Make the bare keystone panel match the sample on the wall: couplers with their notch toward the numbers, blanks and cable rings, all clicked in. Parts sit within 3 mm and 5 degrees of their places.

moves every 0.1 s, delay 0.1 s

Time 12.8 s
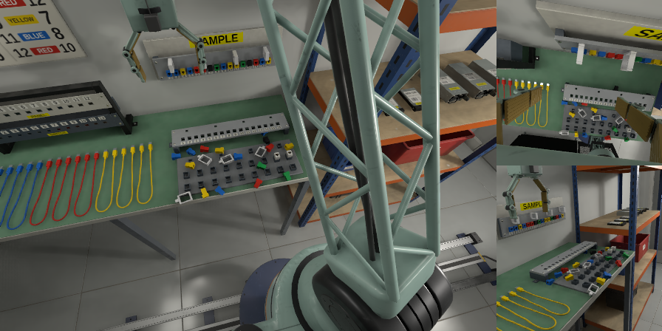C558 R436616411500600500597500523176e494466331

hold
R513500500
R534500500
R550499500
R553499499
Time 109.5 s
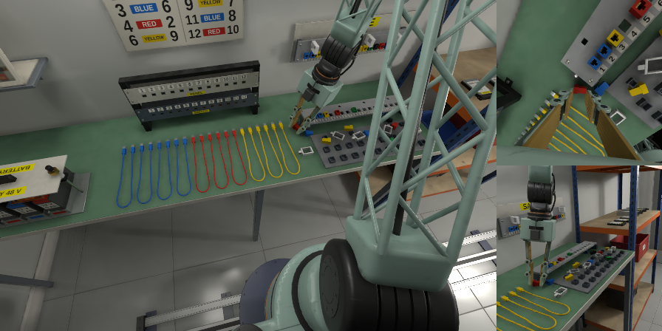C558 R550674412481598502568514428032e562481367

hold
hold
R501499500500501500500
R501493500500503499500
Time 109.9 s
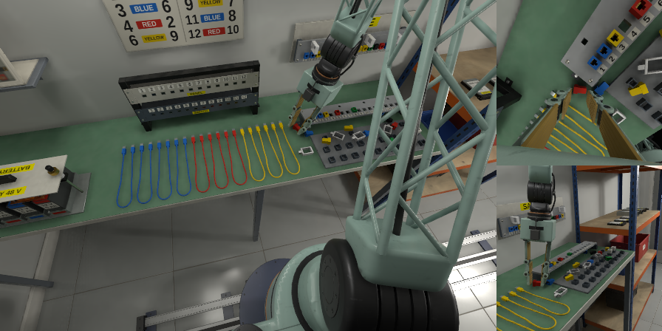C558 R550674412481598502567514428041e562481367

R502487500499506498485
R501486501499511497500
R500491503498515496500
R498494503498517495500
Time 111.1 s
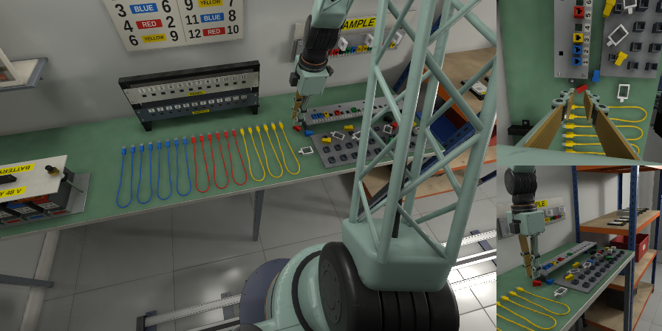C558 R549666416499600501511501401026e550476362

R497498504498518495500
R497498504498517495500
R498498504498517495500
R498499504498518495500
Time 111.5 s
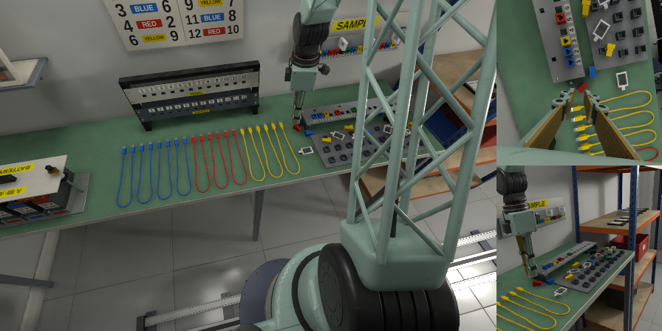C558 R548665417506600497484498401026e545477363

R497499504498518495500
R497498504499517495500
R497499504498517495500
R496499505498517495500
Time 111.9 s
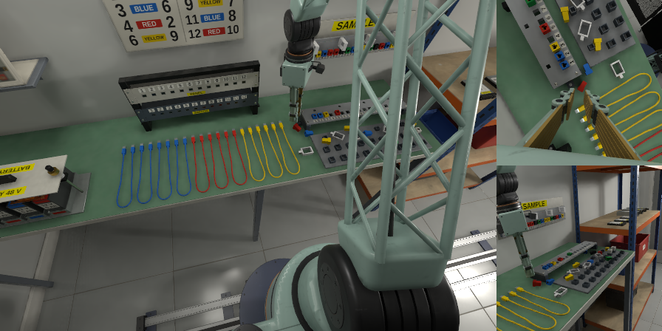C558 R547665419512599492458498409026e542479365

R496500505498517496500
R497501505498517496500
R498504505498517495500
R498509503499514496500
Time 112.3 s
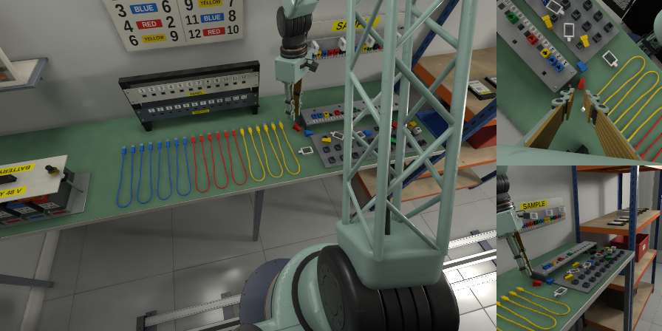C558 R545665421515598485436498423026e539483369

R500511500500510497500
R501509498500505499500
hold
R500499500500500500500
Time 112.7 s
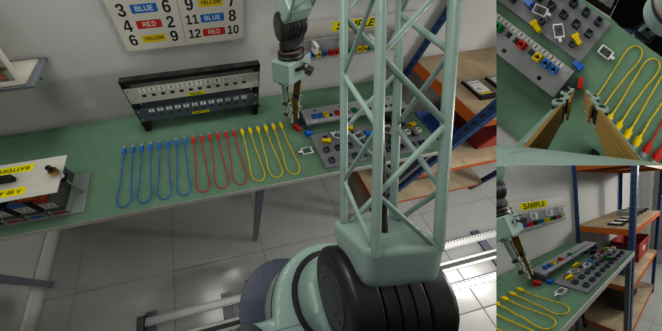C558 R545669421517597482427500432026e537487373

hold
R500500500
R501501499
R501505499
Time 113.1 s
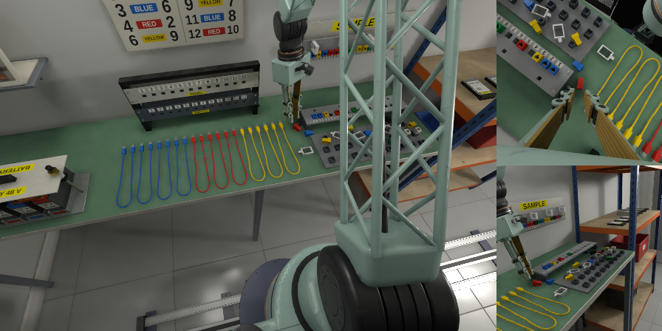C558 R545668421517597482427500432026e537487373

R502509499499499500500
R502513498
R502515498
R502513497
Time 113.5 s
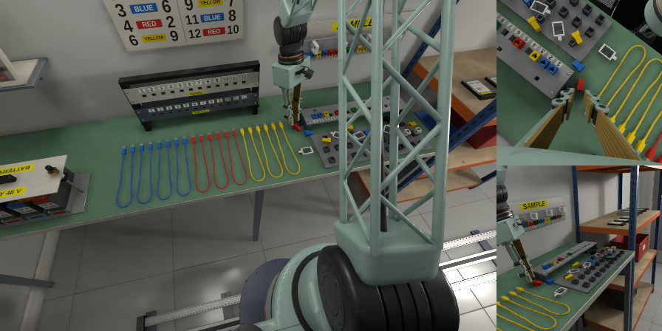C558 R546673421517597481427499431026e538489375

R502510498
R501505499
R500503500
R500501500
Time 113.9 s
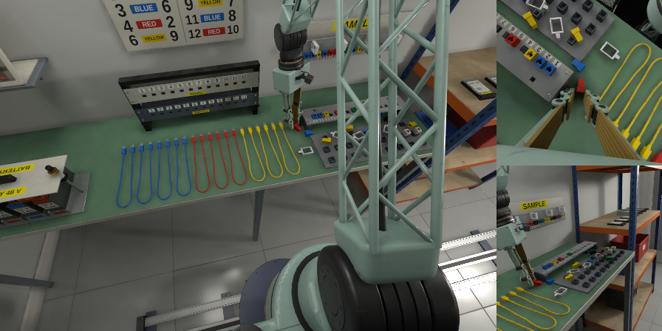C558 R547676420517597481427499431026e538492377

R500500500500500500474
R500500500
hold
hold
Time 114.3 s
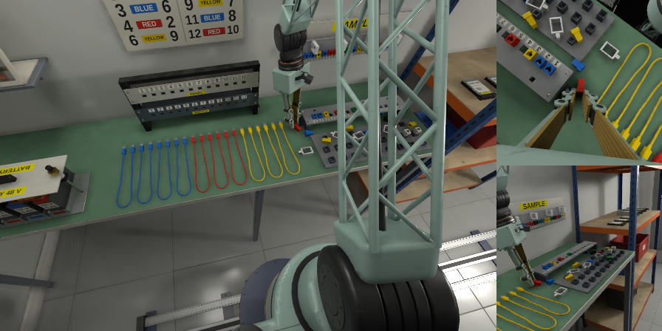C558 R547677420517597481427499431017e538492378

hold
hold
R500498500
R500490500502500502500
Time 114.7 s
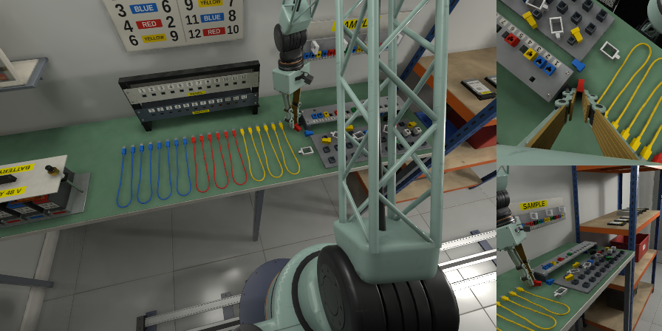C558 R547676420517597481427500431016e538492378

R501480500504501505500
R503471500507502509500
R506469500509502513500
R510471501510503516500
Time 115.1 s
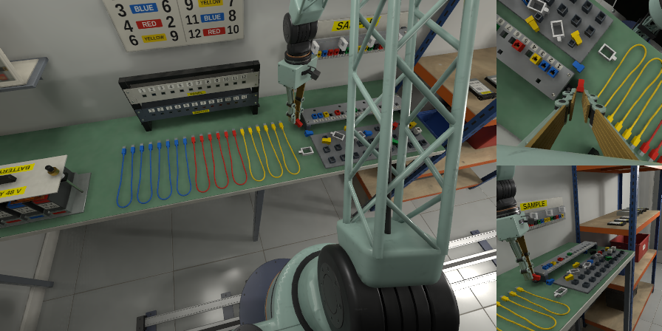C558 R547667420509599489426499432016e542484370

R514476502510504516500
R516482502509505515500
R516485502509505513500
R517489503509505512500
